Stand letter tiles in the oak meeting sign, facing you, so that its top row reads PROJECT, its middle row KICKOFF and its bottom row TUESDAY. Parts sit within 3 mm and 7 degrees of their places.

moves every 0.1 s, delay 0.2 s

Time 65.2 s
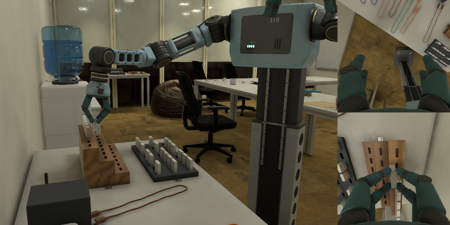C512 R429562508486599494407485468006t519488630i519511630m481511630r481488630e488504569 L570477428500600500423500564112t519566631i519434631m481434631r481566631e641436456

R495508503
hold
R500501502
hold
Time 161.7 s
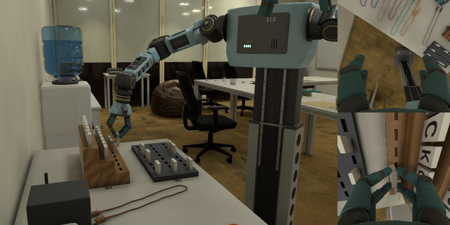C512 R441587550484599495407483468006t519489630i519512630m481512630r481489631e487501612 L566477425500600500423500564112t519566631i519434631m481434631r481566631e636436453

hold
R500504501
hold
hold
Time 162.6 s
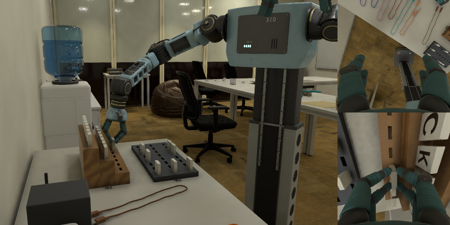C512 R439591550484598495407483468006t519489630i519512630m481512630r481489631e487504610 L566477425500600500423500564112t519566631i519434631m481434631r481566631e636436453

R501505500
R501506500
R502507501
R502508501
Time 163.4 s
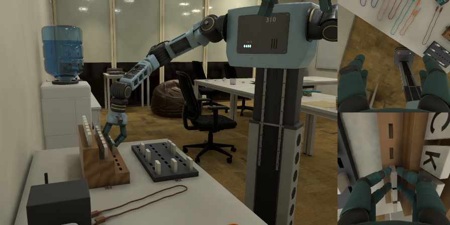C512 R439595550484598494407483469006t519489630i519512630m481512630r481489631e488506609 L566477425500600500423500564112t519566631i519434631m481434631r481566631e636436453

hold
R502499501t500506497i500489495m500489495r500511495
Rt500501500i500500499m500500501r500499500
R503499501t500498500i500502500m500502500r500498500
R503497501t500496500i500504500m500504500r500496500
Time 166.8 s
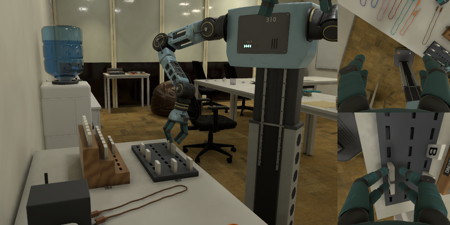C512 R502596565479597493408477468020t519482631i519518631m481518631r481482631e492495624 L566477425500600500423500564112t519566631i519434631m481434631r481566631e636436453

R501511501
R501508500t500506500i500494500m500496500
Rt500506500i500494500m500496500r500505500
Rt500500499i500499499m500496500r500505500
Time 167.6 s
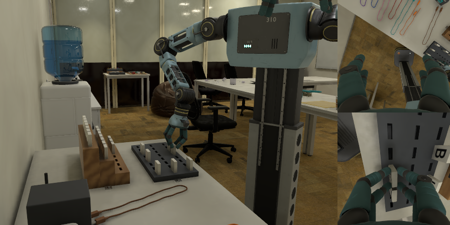C512 R502601565479597493408478468009t519488631i519513632m481514631r481488631e493498623 L566477425500600500423500564112t519566631i519434631m481434631r481566631e636436453

R497473499i500476488
R491470496i500477488m500480490
R480471492
R468472487
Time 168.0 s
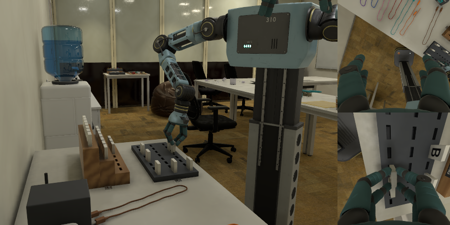C512 R502596565479597493408478468006t519489631i519511631m481511630r481489630e491492624 L566477425500600500423500564112t519566631i519434631m481434631r481566631e636436453

R456475483500500499500
R447477479
R440480475500500498500
R436484472
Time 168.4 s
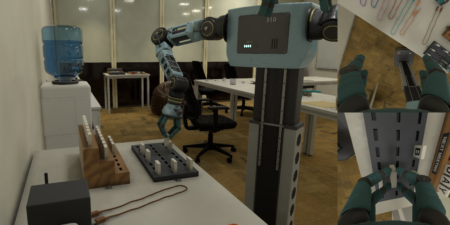C512 R491587561479598493408478467006t519489631i519511631m481511630r481489630e489486623 L566477425500600500423500564112t519566631i519434631m481434631r481566631e636436453

R434489470500501499500
R435493469500501499500
R438498470
R442503471500500499500e495537471
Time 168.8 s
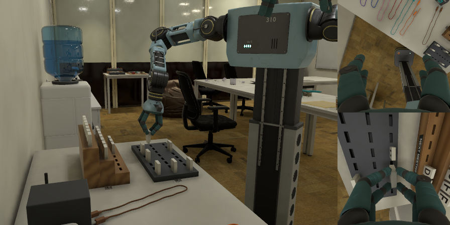C512 R470583552481598494407480468006t519489631i519511631m481511630r481489630e488491620 L566477425500600500423500564112t519566631i519434631m481434631r481566631e636436453

R448508474
R455511478
R465515483500500500500
R474516488
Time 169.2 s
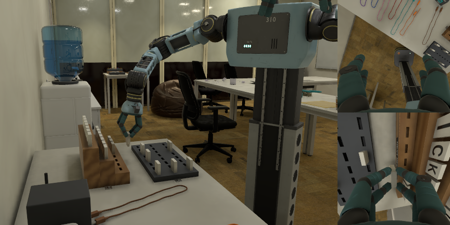C512 R450584542483598494407482468006t519489631i519511631m481511630r481489630e487502611 L566477425500600500423500564112t519566631i519434631m481434631r481566631e636436453

R485516493
R493513497
R499509500
hold
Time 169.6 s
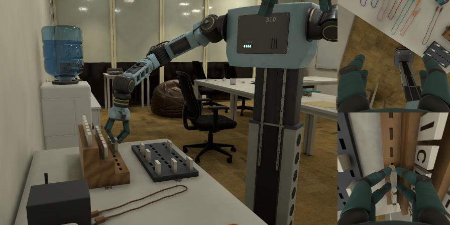C512 R443589539484599494407483468006t519489631i519511631m481511630r481489630e487508605 L566477425500600500423500564112t519566631i519434631m481434631r481566631e636436453

hold
hold
hold
R501500500
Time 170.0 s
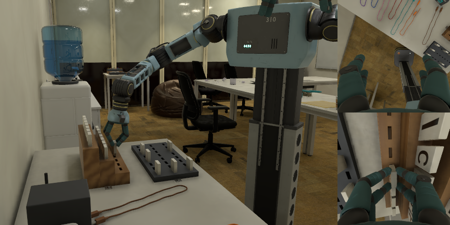C512 R442591539483598494407482468006t519489631i519511631m481511630r481489630e487508604 L566477425500600500423500564112t519566631i519434631m481434631r481566631e636436453

R501501500500499499500
R501502500
R501503500
R501505500
R501506500
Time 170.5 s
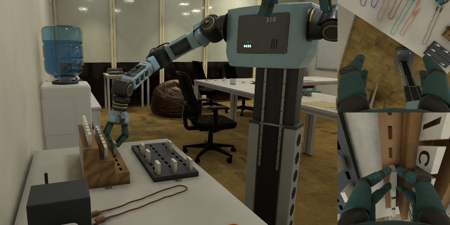C512 R442591539484599494407483467006t519489631i519511631m481511630r481489630e487509604 L566477425500600500423500564112t519566631i519434631m481434631r481566631e636436453

R501507501
R501508501
hold
hold
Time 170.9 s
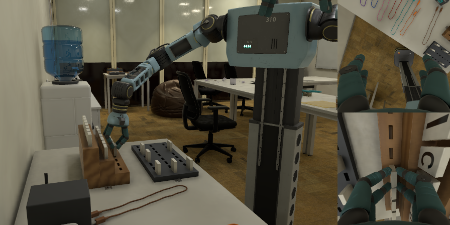C512 R442594539484599494407483467006t519489631i519511631m481511630r481489630e488510603 L566477425500600500423500564112t519566631i519434631m481434631r481566631e636436453

hold
hold
R502500501t500511495i500482492m500485493r500516493
Rt500504499i500494498m500495498r500506498
R503499501t500499500i500501500m500501500r500499500
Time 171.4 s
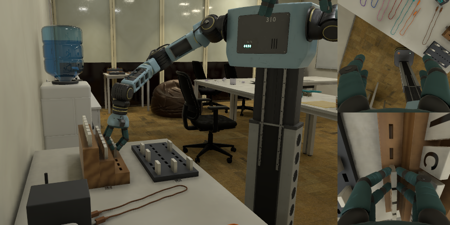C512 R442595539484599494407483467006t519489631i519511631m481511630r481489630e488510603 L566477425500600500423500564112t519566631i519434631m481434631r481566631e636436453

R503496501t500497500i500503500m500503500r500497500
R502488501t500495500i500505500m500505500r500495500
R503480500
R507476499i500504500m500502500r500498500
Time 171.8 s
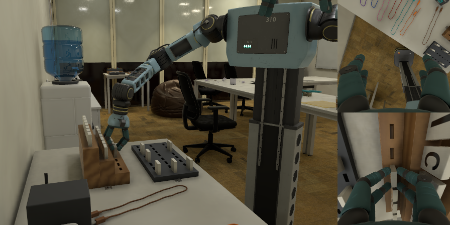C512 R443594539484599494407483467013t519485631i519515632m481515630r481485631e488510603 L566477425500600500423500564112t519566631i519434631m481434631r481566631e636436453

R515478497r500499500
R528482494t500499500m500501501r500499500
R541487491500500501500
R554490488
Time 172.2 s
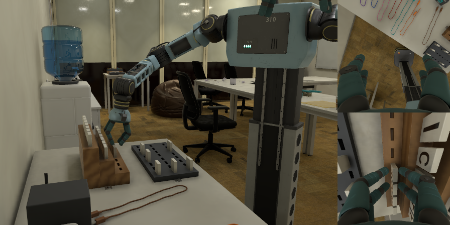C512 R445588538484599494407483467019t519483631i519518632m481517630r481483631e487507606 L566477425500600500423500564112t519566631i519434631m481434631r481566631e636436453

R564494486499500501500
R570497485499500501500
R573500485499500501500
R574502484500501501500
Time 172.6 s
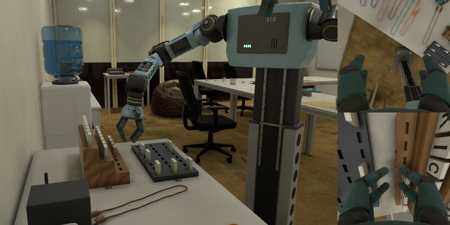C512 R462585534482598494407481467020t519482631i519519632m481518631r481482631e488507609 L566477425500600500423500564112t519566631i519434631m481434631r481566631e636436453

R574503484500501501500
R574506484500500501500
R573508484499500501500e515532480
R571512484499500501500e518533477
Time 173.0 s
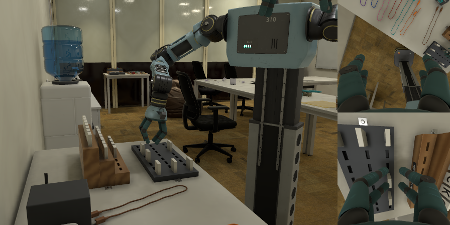C512 R486586529481598494407480468020t519482631i519519632m481518631r481482631e491514606 L566477425500600500423500564112t519566631i519434631m481434631r481566631e636436453

R566514485499500501500
R557516488500500501500
R546517491500500501500
R530516494
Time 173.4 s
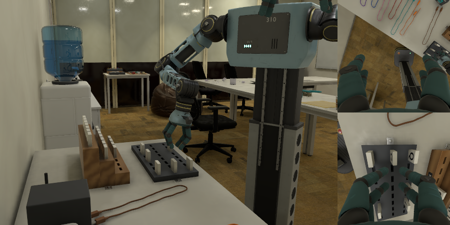C512 R508590524479598493408478468020t519482631i519519632m481518631r481482631e498525599 L566477425500600500423500564112t519566631i519434631m481434631r481566631e636436453

R516514498
hold
R501505501
hold
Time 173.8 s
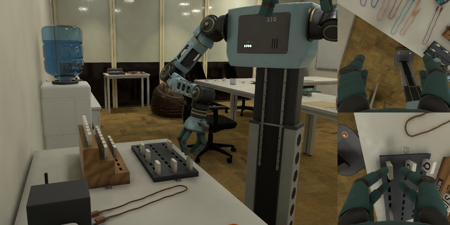C512 R517595522478597493408477468020t519482631i519519632m481518631r481482631e502529596 L566477425500600500423500564112t519566631i519434631m481434631r481566631e636436453

hold
hold
hold
hold
hold
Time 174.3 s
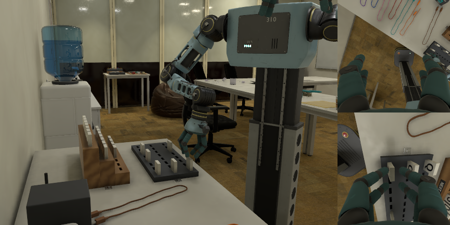C512 R517596522479597493408478468020t519482631i519519632m481518631r481482631e502529596 L566477425500600500423500564112t519566631i519434631m481434631r481566631e636436453

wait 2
R500505501
R500511501
R500514501
R500514501t500505500i500494500m500494500r500505501
R501511501r500505501
R501508501t500506500i500494500m500494500r500505500
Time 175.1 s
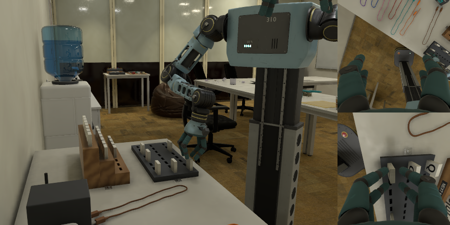C512 R517599522479597493408478468018t519483631i519518632m481517631r481483631e503530596 L566477425500600500423500564112t519566631i519434631m481434631r481566631e636436453

Rt500506500i500494500m500494500r500506500
R500502501t500501500i500497499m500497499r500503499
Rt500505497i500488495m500489495r500511496
R500499501t500511494i500480490m500480490r500518491
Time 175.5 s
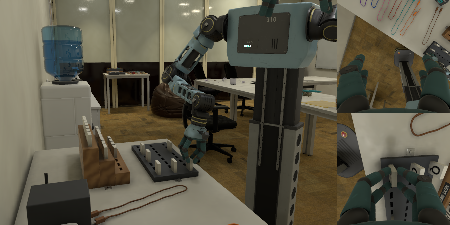C512 R517601522479597493408478468009t519488632i519514632m481513632r481488632e503530596 L566477425500600500423500564112t519566631i519434631m481434631r481566631e636436453

R500491500t500514493i500476487m500476487r500523488
R499480500m500477488
R495469501i500478488
R490462502e485487504
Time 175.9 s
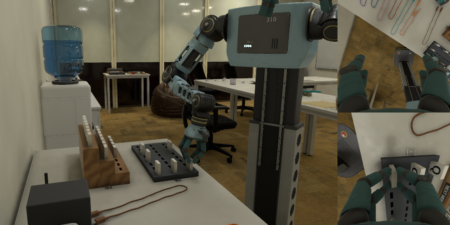C512 R517599522479597493408478468006t519489630i519512631m481511631r481489631e503530596 L566477425500600500423500564112t519566631i519434631m481434631r481566631e636436453

R479459504i500478489
R467459504500500499500
R454464505
R444470505501500499500
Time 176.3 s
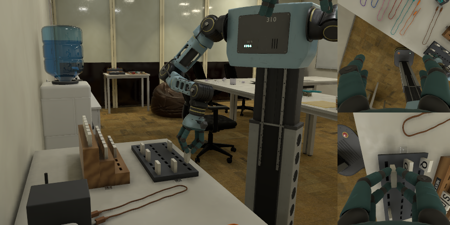C512 R513588522479597493408478468006t519489630i519511631m481511631r481489631e497525598 L566477425500600500423500564112t519566631i519434631m481434631r481566631e636436453

R436480505501500499500
R430488504
R427495504500500499500
R426501505500500499500
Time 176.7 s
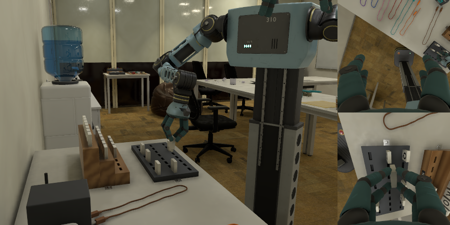C512 R492579524481598494408480468006t519489630i519511631m481511631r481489631e491516602 L566477425500600500423500564112t519566631i519434631m481434631r481566631e636436453

R426507505500500499500
R427511506
R431515506500500499500
R437517507
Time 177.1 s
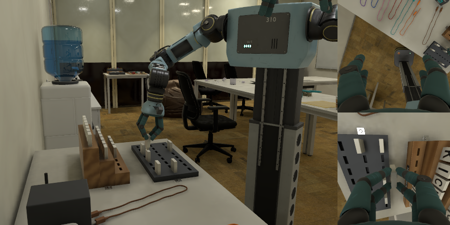C512 R468581525483598494407482468006t519489630i519511631m481511631r481489631e488512603 L566477425500600500423500564112t519566631i519434631m481434631r481566631e636436453

R447519507
R459520507
R474517506
R488514504
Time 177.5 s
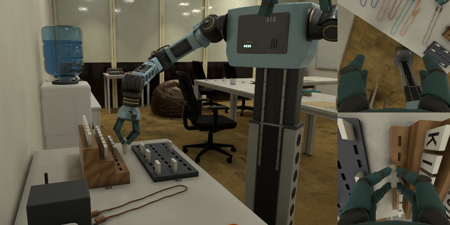C512 R451586527484599494407483468006t519489630i519511631m481511631r481489631e488513598 L566477425500600500423500564112t519566631i519434631m481434631r481566631e636436453

hold
R501504501
hold
hold
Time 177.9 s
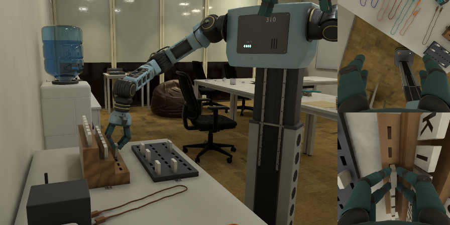C512 R446590528483598494407482468006t519489630i519511631m481511631r481489631e488514597 L566477425500600500423500564112t519566631i519434631m481434631r481566631e636436453

R501500500
hold
R501500500501500498500
R501501500502500496500
R501502500502500495500
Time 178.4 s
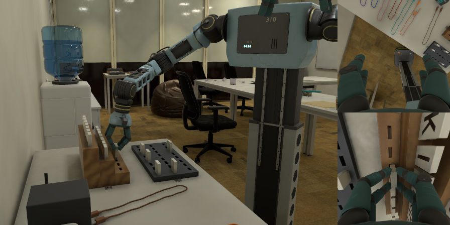C512 R446591528483598494407482468006t519489630i519511631m481511631r481489631e488514597 L566477425500600500423500564112t519566631i519434631m481434631r481566631e636436453

R500503501
R501504500
R501505501
R501506500
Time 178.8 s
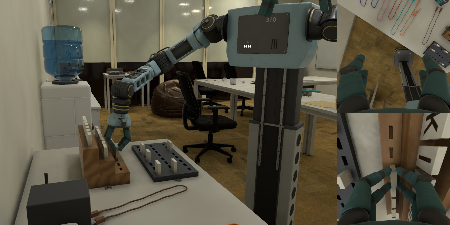C512 R446592528488599496406487467006t519489630i519511631m481511631r481489631e488515594 L566477425500600500423500564112t519566631i519434631m481434631r481566631e636436453

R501508501
R501507501
hold
hold
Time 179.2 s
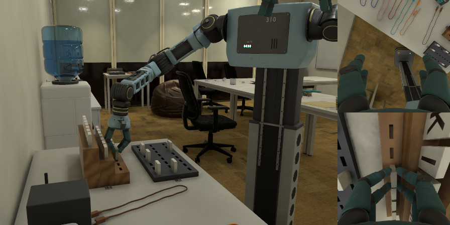C512 R446594528488599496406487467006t519489630i519511631m481511631r481489631e489516593 L566477425500600500423500564112t519566631i519434631m481434631r481566631e636436453

hold
hold
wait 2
Rt500506497i500489495m500488495r500512495
R502500501t500499500i500500501m500501500r500500499
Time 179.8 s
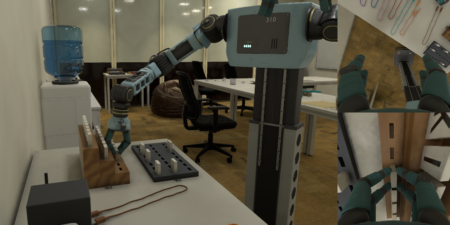C512 R446595528488599496406487467007t519489630i519511631m481511631r481489631e489516593 L566477425500600500423500564112t519566631i519434631m481434631r481566631e636436453

R502499501t500498500i500502500m500502500r500498500
R503497501t500496500i500504500m500504500r500496500e498496500
R502489501t500496500i500504499m500504500r500496500
R502480501m500504500r500496500
R504475506i500503500
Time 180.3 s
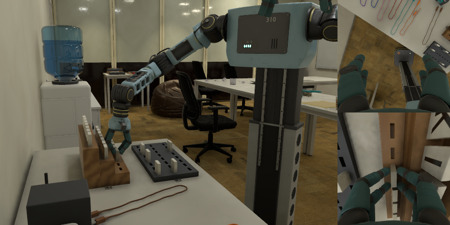C512 R446594528488599496406487467015t519484630i519515631m481515631r481485631e488515594 L566477425500600500423500564112t519566631i519434631m481434631r481566631e636436453

R509476513
R516483528499500502500t500499501
R524490543499500503500
R531497555499500504500t500499500
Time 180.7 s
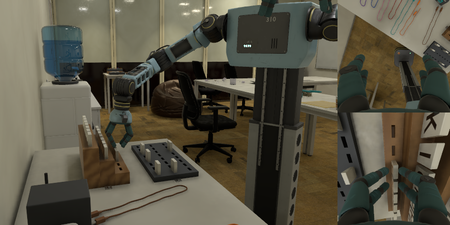C512 R448587531487599496406486468019t519483631i519518631m481518631r481482631e487511601 L566477425500600500423500564112t519566631i519434631m481434631r481566631e636436453

R535503561499500504500
R538510563499500504500
R538515562499500504500
R534518554
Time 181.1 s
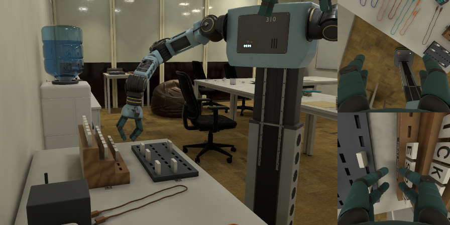C512 R458588550481598494407481468020t519482631i519518631m481518631r481482631e489497617 L566477425500600500423500564112t519566631i519434631m481434631r481566631e636436453

R528518543499500502500
R518516527
R510513515
R504508506
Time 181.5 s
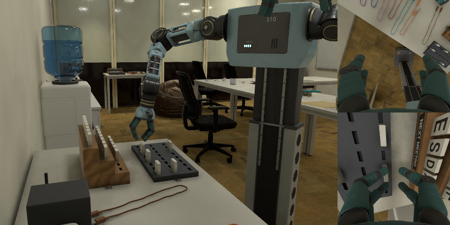C512 R468594565478597493408477468020t519482631i519518631m481518631r481482631e489487623 L566477425500600500423500564112t519566631i519434631m481434631r481566631e636436453

R502504502
hold
hold
hold
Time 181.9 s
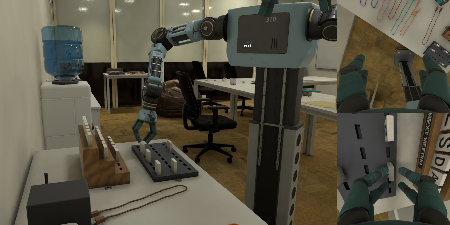C512 R468596566478597493408477468020t519482631i519518631m481518631r481482631e490488623 L566477425500600500423500564112t519566631i519434631m481434631r481566631e636436453

R501505500
R501511500
R501515501
R502515501t500504500i500495500m500494500r500505500
R501511501
